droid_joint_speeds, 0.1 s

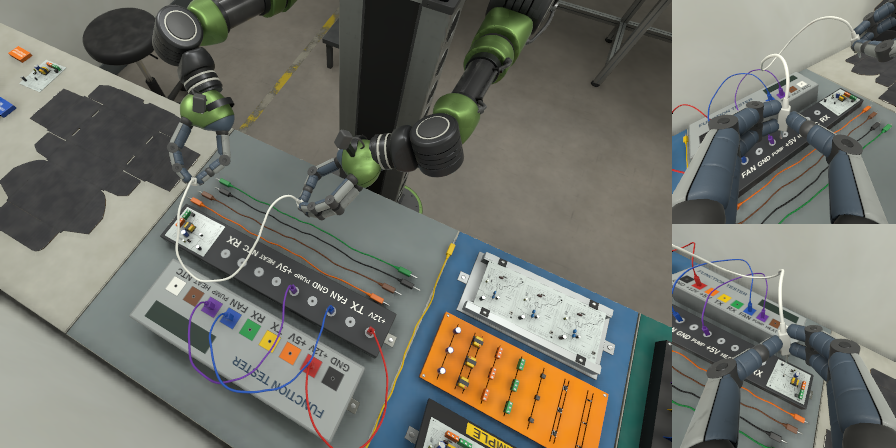R joints 11 -30 128 52 -80 19, 431 -151 261, 87 21 -45, 39 -85 34, 5, tips 0 -10 143, 12 12 146, -12 12 146. L joints -3 -35 124 64 -72 11, 380 51 252, 81 -47 -35, -56 -79 -24, 5, tips 0 11 143, 12 -11 146, -12 -12 146. Torso joints 778. Base. Camera 612 238 796, -37 -21 -91, -47 88 -1

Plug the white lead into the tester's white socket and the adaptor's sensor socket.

[-0.01, 0.37, -0.72, 0.79, 0.40, -0.48, 1.00, 0.000, 0.000, 0.000, 0.000, 0.000, 0.000, 0.000, 0.000, 0.000, -0.63, 0.34, -0.73, 0.86, 0.83, -0.65, 1.00, 0.000, 0.000, 0.000, 0.000, 0.000, 0.000, 0.000, 0.000, 0.000, 0.000, 0.000, 0.000, 0.00]
